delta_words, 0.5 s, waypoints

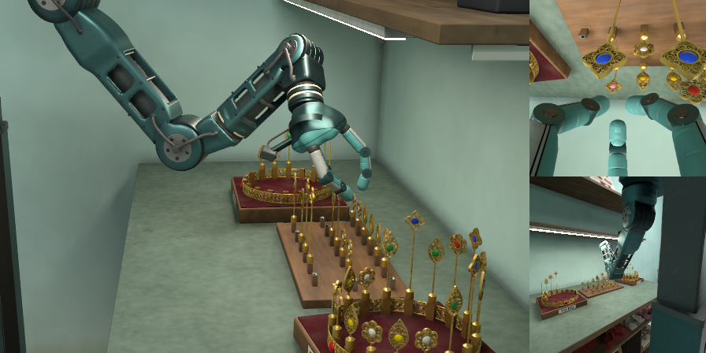R 149 367 1190, 52 85 -13, 46 -15 87, 20, tips 0 -19 153, 16 9 152, -16 9 152. Base. Camera 534, 0 28 96, 100 -1 0

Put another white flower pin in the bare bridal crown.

R left 5 down 45 near 27 tipnear 1 ccw 4 tipleft 31 open 1i500500499m501500500 B500500500
